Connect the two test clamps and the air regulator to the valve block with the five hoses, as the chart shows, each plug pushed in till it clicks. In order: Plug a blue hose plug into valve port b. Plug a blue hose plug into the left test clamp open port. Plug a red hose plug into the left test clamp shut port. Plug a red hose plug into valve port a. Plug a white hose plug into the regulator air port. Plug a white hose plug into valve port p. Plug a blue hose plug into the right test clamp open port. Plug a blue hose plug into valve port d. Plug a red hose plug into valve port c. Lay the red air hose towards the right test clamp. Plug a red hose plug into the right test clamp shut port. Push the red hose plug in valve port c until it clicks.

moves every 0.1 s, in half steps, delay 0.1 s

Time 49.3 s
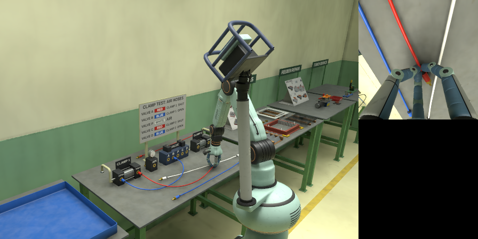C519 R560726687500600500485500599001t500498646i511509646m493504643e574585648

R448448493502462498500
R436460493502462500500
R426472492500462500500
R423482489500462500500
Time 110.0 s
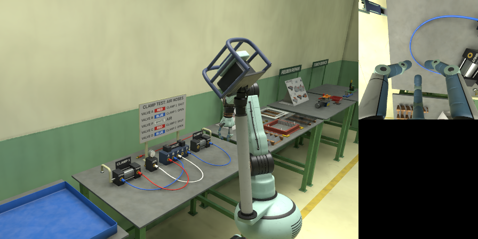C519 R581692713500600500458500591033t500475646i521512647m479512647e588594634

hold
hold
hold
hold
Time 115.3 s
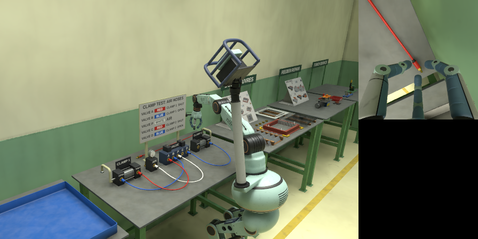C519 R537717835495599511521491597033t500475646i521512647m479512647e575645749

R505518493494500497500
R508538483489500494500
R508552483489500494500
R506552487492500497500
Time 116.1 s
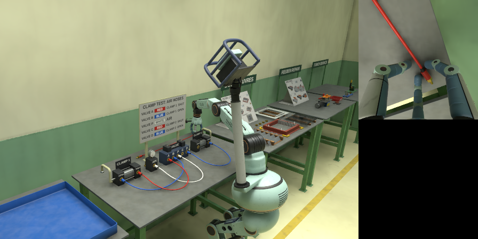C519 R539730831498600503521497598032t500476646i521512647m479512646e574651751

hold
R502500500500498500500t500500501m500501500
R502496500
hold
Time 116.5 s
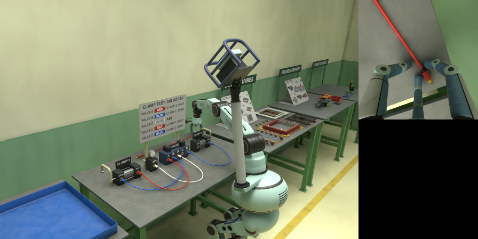C519 R539730831498600503520498598033t500476647i521512647m479512646e574650751

Rt500505500i496498500m504498500
R500500500t500506500
R500502500t500506500i496498500
R500504500t500506500i496497500m504497500
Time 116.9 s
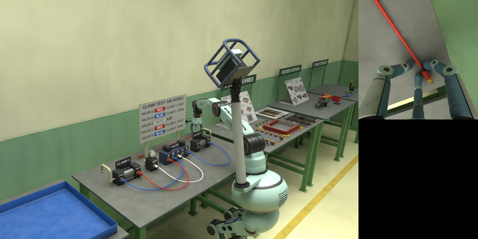C519 R539730831498600503520497598024t500481647i517510647m482511646e574650751

Rt500506500i496497500m504497500
R500504502t500506500i496497500m504497500
R500506502t500506500i495497500m504498500
Rt500505500i497499500m504498500
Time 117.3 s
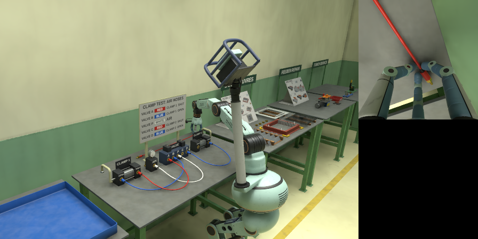C519 R539730831498600503520497598013t500489647i514507647m486508647e574650751

R500506500t500505500i500501500m500501500
R500508500t500506499
Rt500506499
Rt500505500
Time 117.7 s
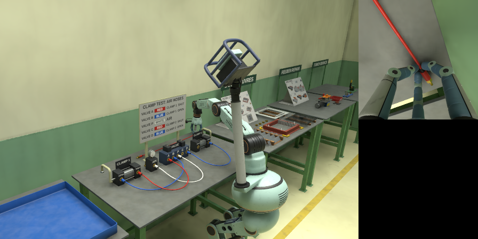C519 R539730831498600503520497598010t500494647i514509647m486508647e574650751

Rt500505500
Ri498498499m501500500
Rt500509495i487491493m512493494
Rt500517489i476484485m523487486
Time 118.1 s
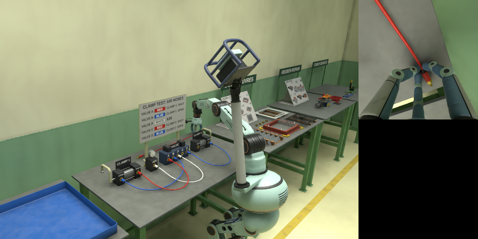C519 R539730831498600503520497598007t500498647i513511647m487507646e574650751

R502504502t500522483i470480477m528484479
R502488502m524487482
R502468502500498500500t500522484
R501438504504494499500
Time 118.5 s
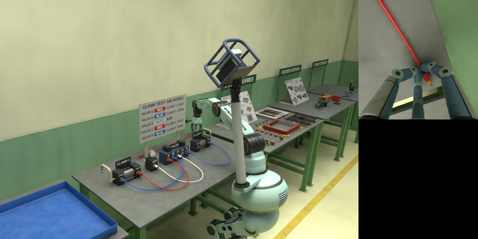C519 R539727832498600503519497598001t500498646i511509646m492504644e574649751

R505416509510490499500
R506404513516488502500
R508398517518486502500
R509394519520484501500
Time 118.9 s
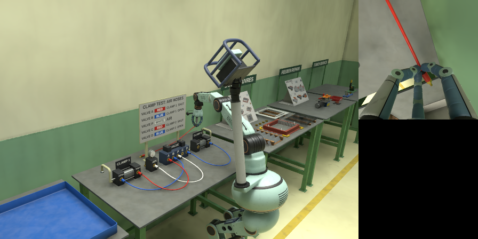C519 R540707835497599514511487599001t500498646i511509646m492504644e576638746

R511394520522486503500
R511394520522486505500
R511396520520486503500
R511396522522484503500t500519488i476484483m519490487
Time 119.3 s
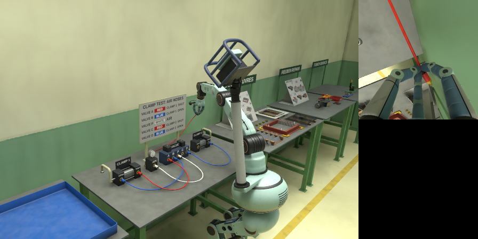C519 R543683840492595529500471596001t500498646i511509646m492504644e580627741

R511398522522484503500
R517398521524486501500
R517406521524488501500t500519487i475483482m519490486
R511442512514494500500t500520486i475483481m520489485
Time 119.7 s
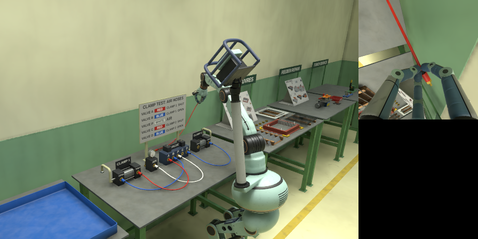C519 R546661845486589544490455589001t500498646i511509646m492504644e584621737

Ri474483481
R500500502i474482480m521489484
Rt500521485i473482480
R500500500i473482479m522488483
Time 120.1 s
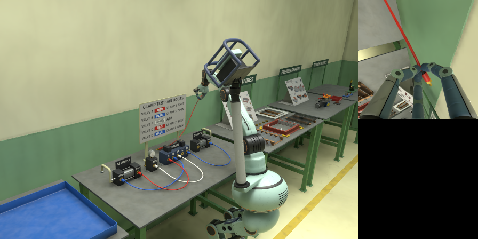C519 R546658846486588545490453588001t500498646i511509646m492504644e584620737

hold
hold
hold
hold
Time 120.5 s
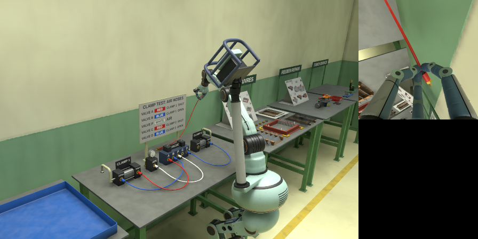C519 R546658846486588545490453588001t500498646i511509646m492503644e584621737

R502492502502498500500i473482480m521489484
R513456510514494498500t500515491i480486487m515493491
R524420519525490495500t500510494i487490492m508496495
R531402520531490494500
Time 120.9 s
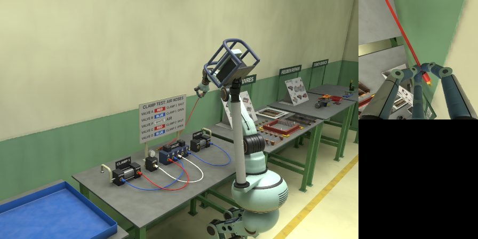C519 R549649848485583553485445582001t500497646i511509647m492504644e586618735

R531406524531490492500i486489492m509496495
R533404525533490492500t500511493i485489491m510495494
R531408524533490494500t500513492i484488489m512494493
R533406523535490495500i483488489
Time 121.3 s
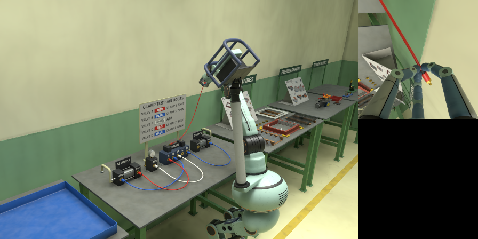C519 R556628854484569571476428565002t500497646i511509647m492504644e589612731

R531404522535490497500t500515491i481487487m515493491
R522404517533490498500t500516490i479486486m516492490
R509404507533488498500t500518488i477484483m518491487
R486408486528484500500
